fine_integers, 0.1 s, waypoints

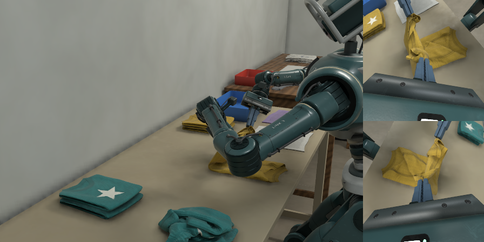R 368 -91 141, 3 71 -71, 86 34 38, 2. L 387 93 140, -10 -71 -70, -79 49 -38, 2. Base. Camera -110 1513 676, 41 -86 -30, -90 -43 0
36764,-9127,14115,-13083,-22595,-9599,202,38694,9264,13954,10788,-23264,9036,174,0,0,0

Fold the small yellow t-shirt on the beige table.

33669,-8924,12683,-10897,-24155,-10117,54,35667,9603,12578,8468,-24586,9656,31,-5,50,0
